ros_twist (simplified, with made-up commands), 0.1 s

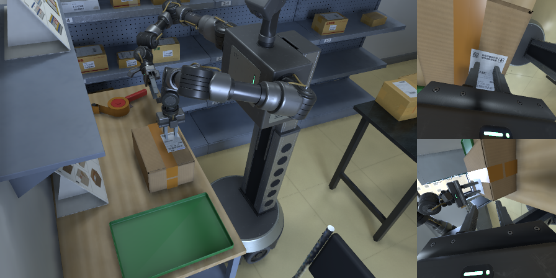R 411 -273 207, 6 89 -45, -3 -45 -89, 40. L 426 -48 147, 0 0 -100, -100 7 0, 30. Base. Camera 807 938 1123, -36 -63 -68, -89 45 6

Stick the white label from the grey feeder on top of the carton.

right_twist: {linear: {x: 0.000, y: 0.000, z: 0.000}, angular: {x: 0.00, y: 0.00, z: 0.00}}
right_gripper: {position: 0.040}
left_twist: {linear: {x: -0.005, y: -0.025, z: -0.040}, angular: {x: 0.00, y: 0.00, z: 0.00}}
left_gripper: {position: 0.030}
cmd_vel: {linear: {x: 0.000, y: 0.000}, angular: {z: 0.00}}
